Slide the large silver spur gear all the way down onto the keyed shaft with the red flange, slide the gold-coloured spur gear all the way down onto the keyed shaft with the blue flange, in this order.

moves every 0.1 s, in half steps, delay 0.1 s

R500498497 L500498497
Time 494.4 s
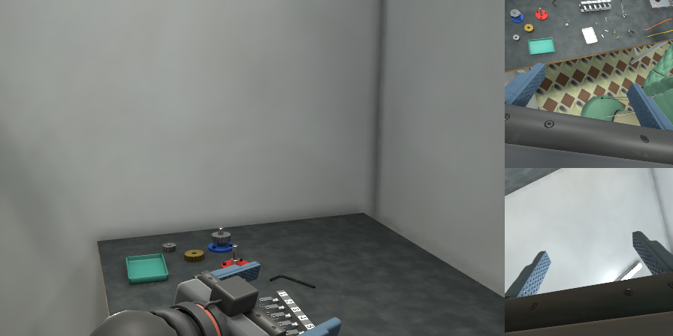C513 R509574409567507574430474566110e379646401 L365509523567573487486496401110e210427537

R500496497 L500494497
R501486498e500486503 L500484497e504488505
R501470498e500470503 L501470496e504470505
R500456497e502458504 L501456496e504458505
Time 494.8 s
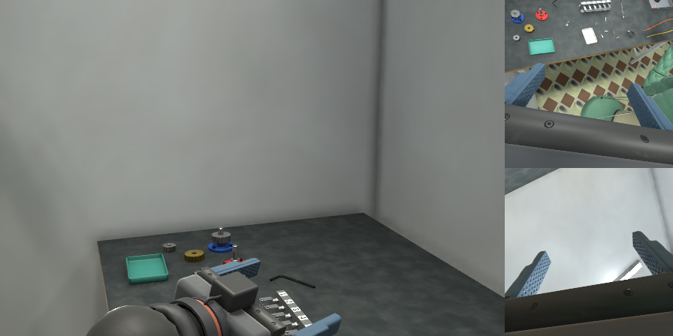C513 R509573409567507574430474566110e379646400 L365508524567573487485496401110e210427537

R500450497e506458499 L501448496e499462504
R500444497e510458497 L500442497e498462503
R500450497e506458499 L500450497e499462504
R500458497e502458501 L500456497e502462507
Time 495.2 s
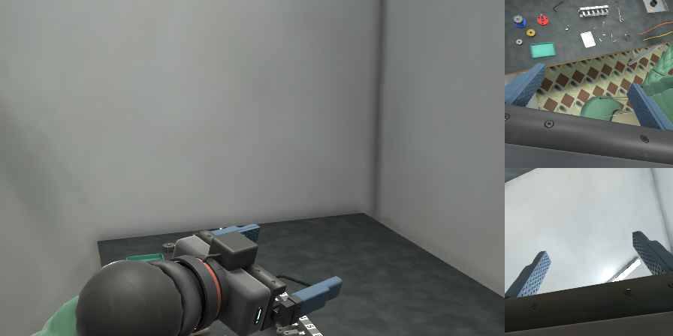C513 R509561409567507574430474566110e380637400 L365496523567573487486496401110e209417537

R501458498e500458503 L501458498e502460507
R501458498e500458503 L501456498e504460505
R500460497e499460504 L501458496e504462505
R500458497e500458503 L501456496e502462504
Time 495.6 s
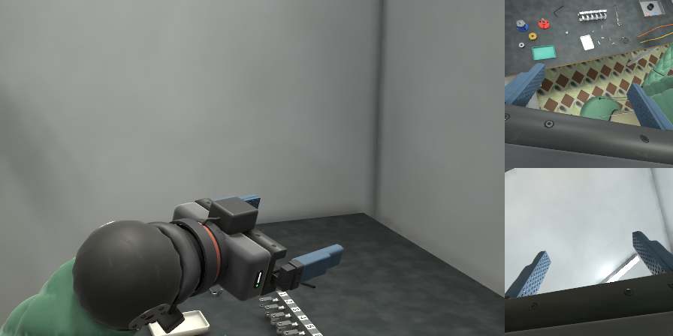C513 R509554409567507574430474566110e380628400 L365489524567573487486496401110e209409537

R500458497e500458503 L501458496e504462505
R500456497e500458503 L500456497e502462507
R500460497e499458504 L500458497e504460505
R501468498e496458509 L500466497e507458508
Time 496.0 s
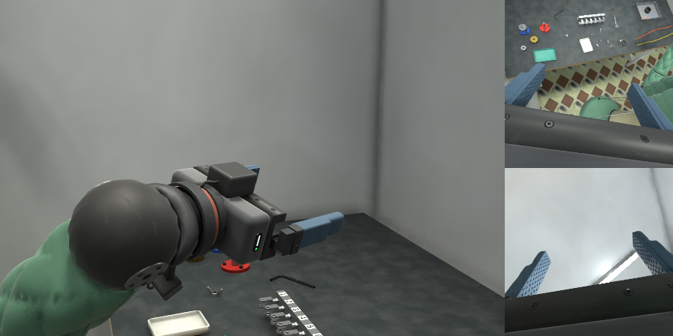C513 R509545409567507574430474566110e380619400 L365480523567573487485496401110e209400537

R501482498e493470510 L501482496e507472508
hold
hold
hold
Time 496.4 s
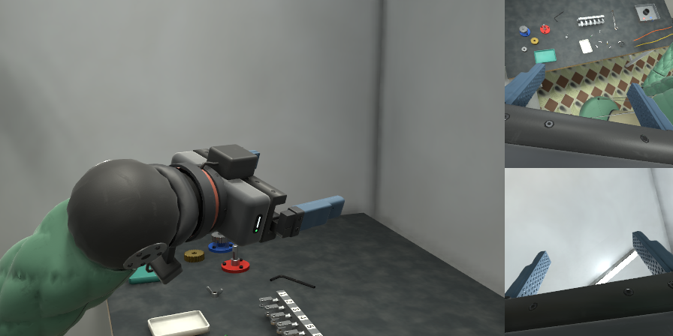C513 R509541409567507574430474566110e378613401 L365476523567573487486496401110e210393537

hold
hold
R497502515495496496500
R493508537490490493496
R487516562484484491500
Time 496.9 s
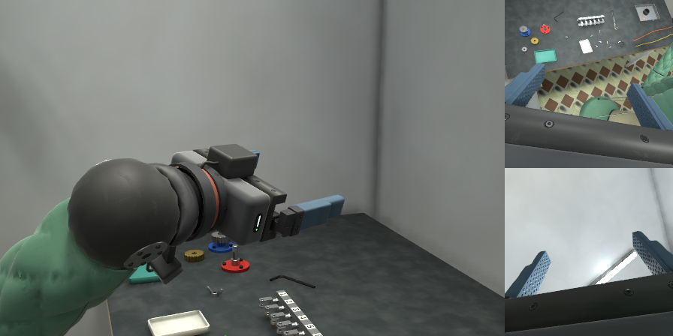C513 R509541410566507574429476566110e378613401 L365476523567573487486496401110e210394537

R481520583479478487495e491500509
R479524593475476484500e494500508
R478524595475474484500e498500503
R478524595475474484500e503500500
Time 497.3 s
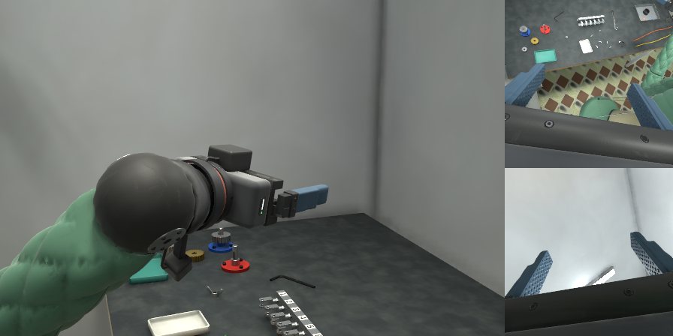C513 R506545427557513581419492558105e376613402 L365476523567573487486496401110e210393537

R479524593475474484496e508502499
R479526593475474484500e512502497
R480526592475476484500e518502496
R479526596473474486500e522502497
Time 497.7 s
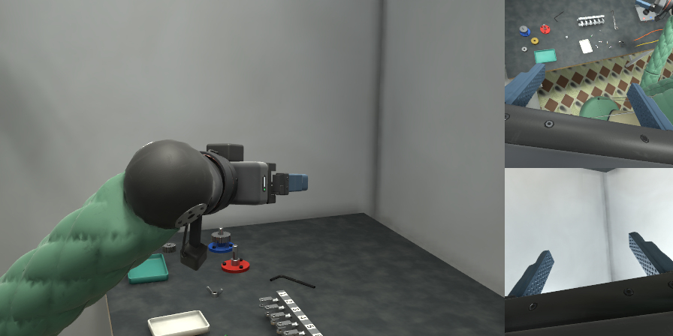C513 R501551448543523587410512541101e377613402 L365476523567573487486496401110e210394537

R479526596473474486496e531502498
R480526595475474484500e536502499
R480528592475474484500e540504500
R480526592475476484500e547502500
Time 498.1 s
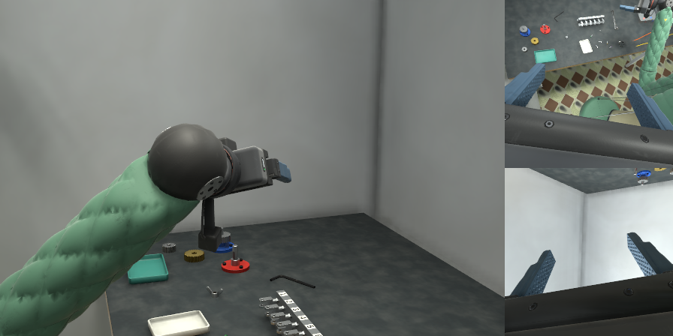C513 R497556466532534588406526524097e382613401 L365476523567573487486496401110e210393537

R480524592475476484497e555500503
R480524592475474484500e560500506
R482526593475474484500e566498511
R483528591475476484500e569498514
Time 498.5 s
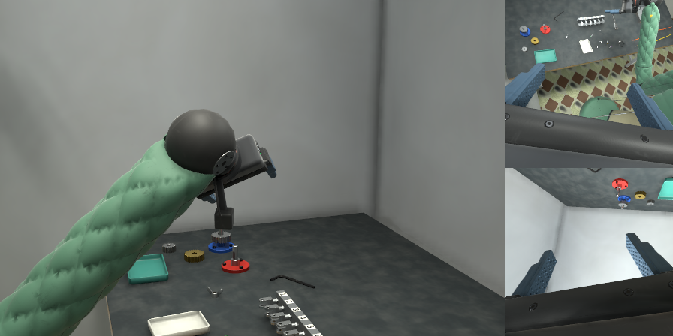C513 R493562486521547586408540501094e392613401 L365476523567573487486496401110e210393537

R481524590475476484496e573496519
R481524590473474486500e578492525
R481524590475474484500e579490531
R482524589475476484500e580490536
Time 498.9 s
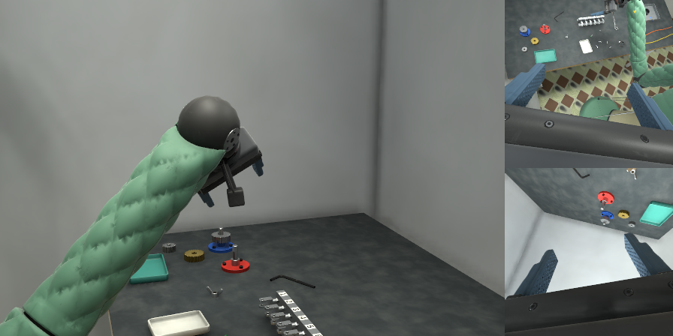C513 R489568506512561578416548476090e406613404 L365476523567573487486496401110e210393537

R482524589475476484496e583486543
R482522589475474484500e582482547
R481524590475474484500e580478553
R482524589475476484500e575478560
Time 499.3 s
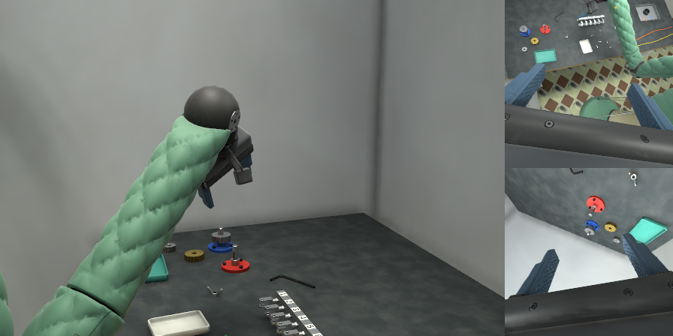C513 R485575528506575565431550449086e423610412 L365476523567573487486496401110e210393537

R482522589475476484497e581472562
R482520589475474484500e616454545
R483520591475474484500e651430534
R486522587476476485500e659414537
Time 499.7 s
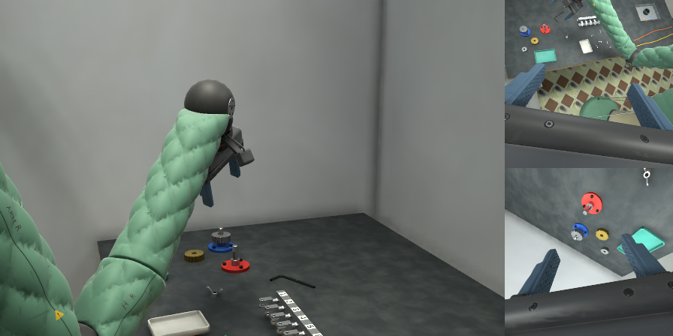C513 R481580548506586551448546428083e442603422 L365476524567573487486496401110e210393537

R486522587476474485496e649404554
R483520587476474485500e632398574
R483520587476476485500e604398591
R485520588476476485500e555424607 L496498499
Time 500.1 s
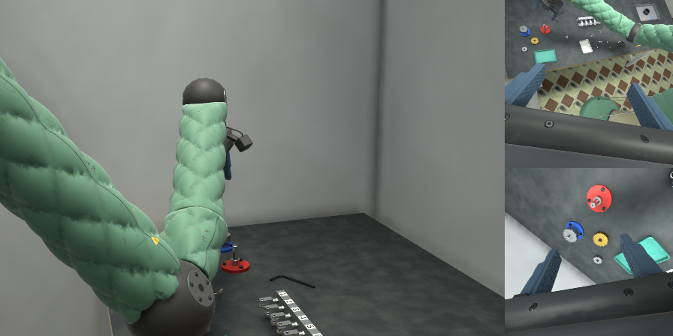C513 R478586567509593535467536412079e473584432 L366476523567573487486496401110e210393536

R484522590475474487496e517446619
R481528587475474487500e514440619
R483532584476474485500e528416614 L495496496
R491544577477474483500e525412612
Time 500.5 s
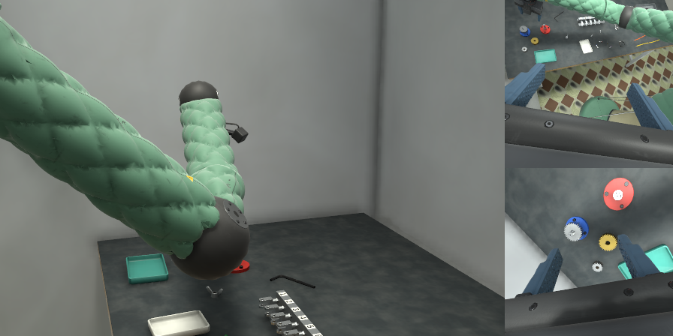C513 R476592586515597519487520403075e482569453 L365476524567573487485496401110e210393536

R498554568477476483497e496438604 L499496494
R500560547479480487500
R499558532486484492500
R501550516492490494500
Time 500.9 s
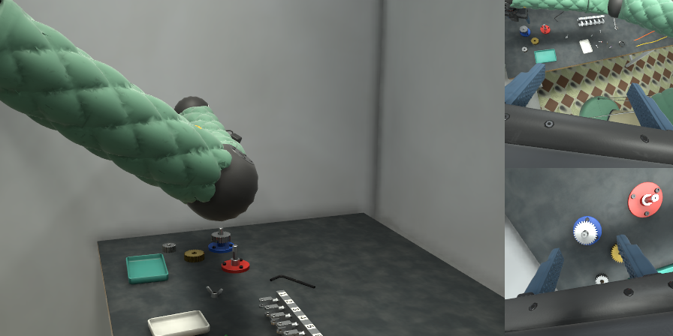C513 R475604601524597505505504400072e483556473 L365476524567573487485496401110e210393536

R501532506
R501516498
R501504498502500501497
hold
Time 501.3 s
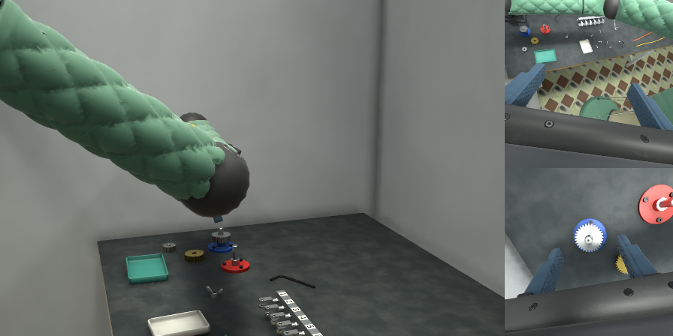C513 R475612603526597502510499400072e481556476 L365476523567573487486496401110e209393536

hold
R498496499
hold
L500498497
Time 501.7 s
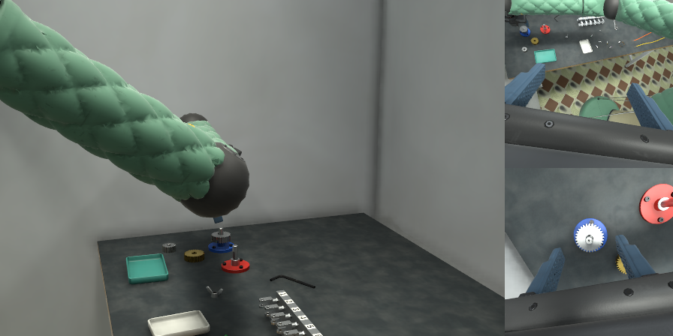C513 R475612603526597502510500400069e481557476 L365476523567573487486496401110e209393536

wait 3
R500496497
R498494496
hold
R500496497
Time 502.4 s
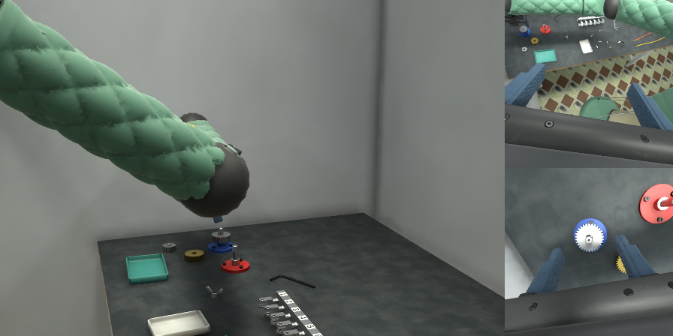C513 R475612603526597502510500400069e481557476 L365476523567573487485496401110e210393536

hold
R500496497
R500498497
R503508500
R506522499
R508536499e479514512
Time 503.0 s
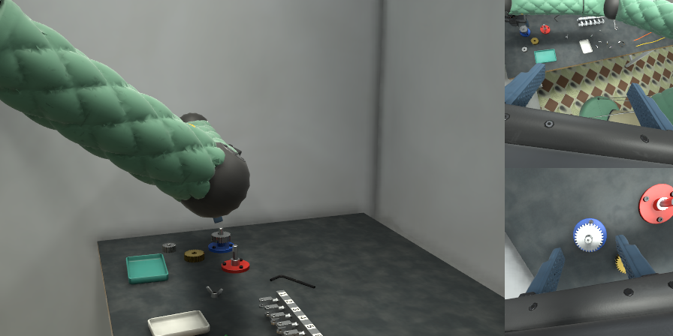C513 R475612603526597502510500400069e481557476 L365476524567573487486496401110e209393536

R508542499
R504540501
R503532500500502500489
R500524497
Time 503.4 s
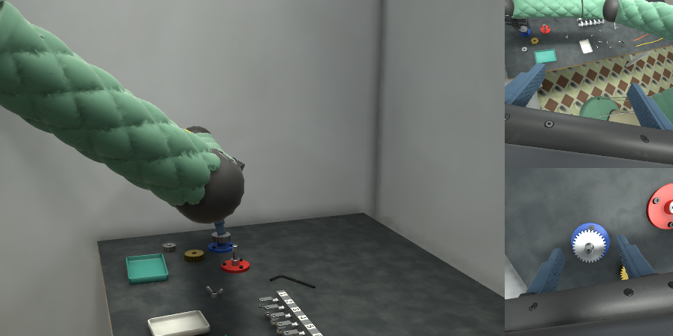C513 R477620603526597502510500400069e478559476 L365476524567573487486496401110e209393536

R500516497
R500508497
hold
hold
